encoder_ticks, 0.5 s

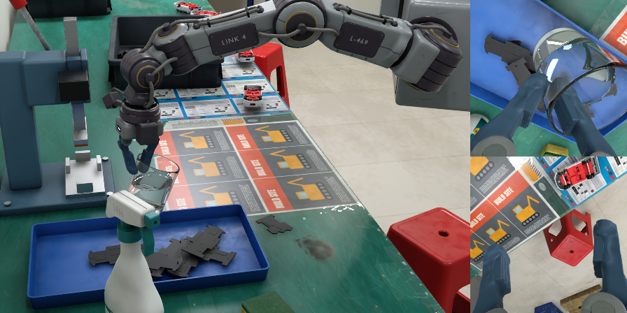R joints 156 0 4 75 8 -80 -4, 447 -211 361, 0 0 -100, 0 -100 0, 72. L joints 116 18 1 49 20 -59 -86, 530 395 152, 7 5 -100, -78 -62 -9, 3. Torso joints 411. Base. Camera 198 1383 713, 14 -88 -46, -98 -17 3
3817,2045,2092,2907,2135,1138,2004,72,3371,2256,2054,2611,2273,1373,1074,3,411,0,0,2048

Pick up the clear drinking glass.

3816,2045,2092,2907,2135,1139,2004,72,3385,2355,2037,2650,2212,1637,918,0,412,0,0,2048
